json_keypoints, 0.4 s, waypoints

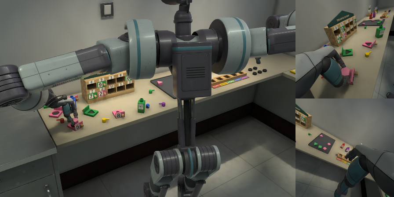R 386 -513 326, -1 0 -100, 97 23 -1, 119, tips 21 -14 152, 30 130 154, 6 130 155. L 299 501 50, -9 -30 -95, -96 26 1, 17, tips 21 -32 153, 23 -83 155, 9 -55 80. Camera -1004 349 897, 85 -16 -49, -18 -98 2
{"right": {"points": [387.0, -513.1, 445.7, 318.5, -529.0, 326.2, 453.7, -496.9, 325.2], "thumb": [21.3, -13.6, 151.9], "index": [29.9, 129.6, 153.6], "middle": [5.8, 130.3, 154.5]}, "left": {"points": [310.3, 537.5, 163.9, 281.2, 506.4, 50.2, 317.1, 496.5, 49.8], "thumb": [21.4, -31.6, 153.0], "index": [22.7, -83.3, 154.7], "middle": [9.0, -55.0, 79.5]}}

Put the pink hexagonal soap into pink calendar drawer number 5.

{"right": {"points": [387.0, -513.0, 445.9, 318.5, -528.8, 326.3, 453.7, -496.8, 325.4], "thumb": [21.2, -13.5, 151.9], "index": [30.0, 129.5, 153.6], "middle": [5.7, 130.2, 154.5]}, "left": {"points": [310.4, 537.8, 148.7, 281.1, 507.6, 34.7, 318.1, 497.8, 34.2], "thumb": [21.4, -30.5, 153.0], "index": [22.7, -84.4, 154.7], "middle": [9.0, -54.6, 79.9]}}
